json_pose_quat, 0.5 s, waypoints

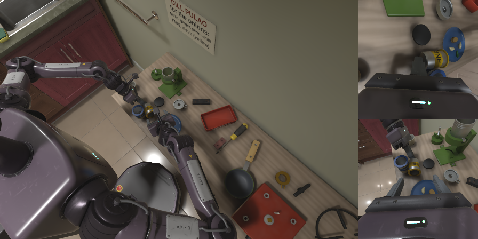R 401 14 109, 29 71 -64, 93 -38 0, 78. L 437 157 25, 18 -52 -83, -44 -80 41, 0. Base. Camera 237 -373 952, 24 32 -92, 62 -78 -11
{"right": {"position": [0.401, 0.014, 0.109], "rotation": [0.234, -0.752, -0.507, -0.350], "gripper": 0.078}, "left": {"position": [0.437, 0.157, 0.025], "rotation": [0.247, 0.937, -0.198, 0.148], "gripper": 0.000}, "base": [0.000, 0.000, 0.000]}

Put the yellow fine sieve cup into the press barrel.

{"right": {"position": [0.402, 0.056, 0.061], "rotation": [0.245, -0.737, -0.529, -0.342]}, "left": {"position": [0.437, 0.158, 0.025], "gripper": 0.001}}
